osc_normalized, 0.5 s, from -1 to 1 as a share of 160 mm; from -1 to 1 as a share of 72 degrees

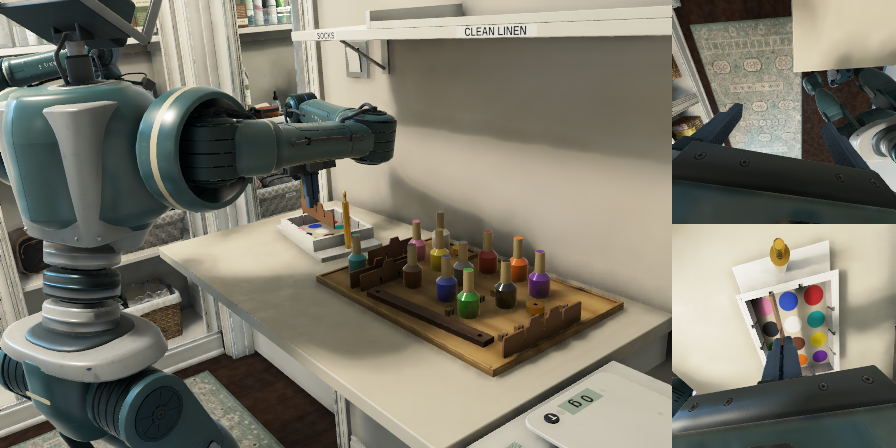R 500 -73 85, -1 -2 -100, 86 -52 0, 2. L 290 282 231, 0 0 -100, -64 -77 0, 110. Base. Camera -594 -876 483, 78 53 -32, 54 -84 -8

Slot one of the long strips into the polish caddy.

[-0.007, 0.016, -0.066, -0.017, 0.014, -0.001, 1.00, 0.000, 0.000, 0.000, 0.000, 0.000, 0.000, -1.00, 0.000, 0.000, 0.000]
